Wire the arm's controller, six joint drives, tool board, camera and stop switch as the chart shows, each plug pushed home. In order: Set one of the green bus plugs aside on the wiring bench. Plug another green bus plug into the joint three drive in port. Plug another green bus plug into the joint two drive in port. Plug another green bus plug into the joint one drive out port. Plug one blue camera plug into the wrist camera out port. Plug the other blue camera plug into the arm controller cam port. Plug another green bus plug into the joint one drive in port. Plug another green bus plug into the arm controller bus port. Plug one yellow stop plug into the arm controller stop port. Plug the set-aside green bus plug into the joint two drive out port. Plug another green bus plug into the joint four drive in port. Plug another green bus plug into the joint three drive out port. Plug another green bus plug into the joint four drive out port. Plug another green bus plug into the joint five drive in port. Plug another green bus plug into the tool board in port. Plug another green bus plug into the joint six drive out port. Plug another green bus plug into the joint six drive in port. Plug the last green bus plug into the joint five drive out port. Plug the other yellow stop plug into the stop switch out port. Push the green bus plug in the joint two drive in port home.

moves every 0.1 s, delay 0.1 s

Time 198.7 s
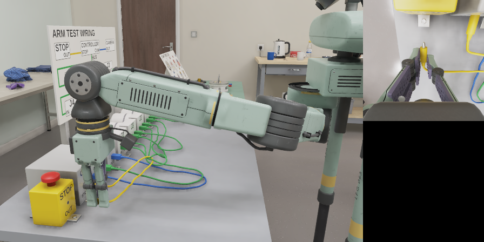C517 R455585397501600501513499599012e544543392

R484505502
R491502501
hold
hold
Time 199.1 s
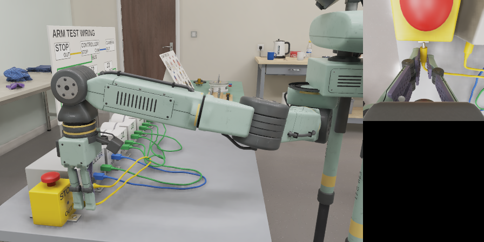C517 R449587398500600500513500599012e538544396

R500500500
hold
R497500501
R495500501500501501500
R494501501
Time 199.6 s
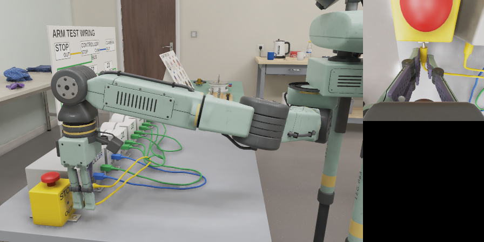C517 R448587398500600501513500599012e537544397

R494501500
R494500500
R493500501
R493500501
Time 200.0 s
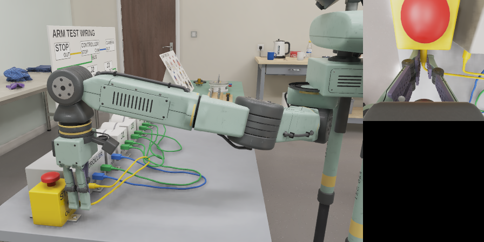C517 R446587399499600501514500599012e535544398

R492500501
R490500502
R488500502
hold
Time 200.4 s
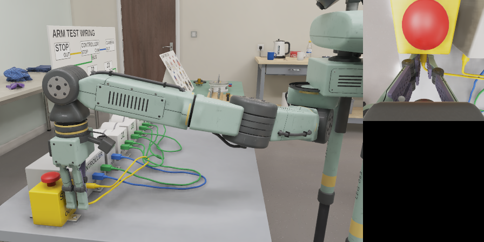C517 R445587399500600501514499599012e533544400

hold
R496500501
R499500500
R500500500
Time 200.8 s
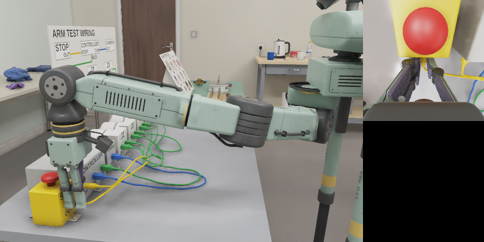C517 R444587399501600500514499599012e532545401

R501500500
R501500500
hold
hold
